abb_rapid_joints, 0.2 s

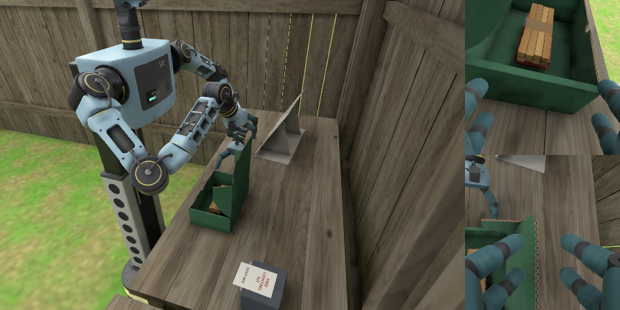R joints 47 22 -54 119 50 -86 68, 431 49 344, 30 50 -81, 94 0 34, 32, tips 19 -24 131, 19 24 131, -19 25 131, -19 -25 131. L joints 25 62 -74 92 134 -41 -9, 323 156 80, -3 -83 -56, -97 -11 21, 100, tips 19 58 131, 19 -58 131, -19 -58 131, -19 58 131. Torso joints 840. Base. Camera 653 -755 808, -27 79 -56, 95 32 -1
T_ROB_R: MoveAbsJ [47.4,22.1,-53.8,119.4,50.0,-86.2,68.4], vmax, fine, tool0;
T_ROB_R: g_MoveTo 32.4;
T_ROB_R: Set_thumb [18.7,-24.2,131.1];
T_ROB_R: Set_index [18.6,24.4,131.4];
T_ROB_R: Set_middle [-18.6,24.5,131.1];
T_ROB_R: Set_ring [-18.6,-25.1,131.4];
T_ROB_L: MoveAbsJ [24.6,61.5,-74.1,92.4,133.9,-41.4,-8.6], vmax, fine, tool0;
T_ROB_L: g_MoveTo 100.0;
T_ROB_L: Set_thumb [18.6,58.2,131.2];
T_ROB_L: Set_index [18.6,-58.0,131.1];
T_ROB_L: Set_middle [-18.6,-57.9,131.3];
T_ROB_L: Set_ring [-18.6,58.1,131.4];
Set_torso [839.7];
Set_base [0.0,0.0,0.0];

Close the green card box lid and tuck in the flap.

T_ROB_R: MoveAbsJ [44.1,23.2,-55.7,117.7,47.9,-82.3,66.8], vmax, fine, tool0;
T_ROB_R: g_MoveTo 22.2;
T_ROB_R: Set_thumb [18.7,-19.8,131.1];
T_ROB_R: Set_index [18.6,18.8,131.3];
T_ROB_R: Set_middle [-18.6,20.0,131.1];
T_ROB_R: Set_ring [-18.6,-19.5,131.4];
T_ROB_L: MoveAbsJ [24.2,58.3,-74.6,89.9,133.0,-40.5,-8.8], vmax, fine, tool0;
T_ROB_L: g_MoveTo 100.1;
T_ROB_L: Set_thumb [18.6,58.8,130.9];
T_ROB_L: Set_index [18.6,-58.8,130.7];
T_ROB_L: Set_middle [-18.6,-58.3,131.3];
T_ROB_L: Set_ring [-18.6,58.8,131.2];
Set_base [0.1,0.0,0.0];
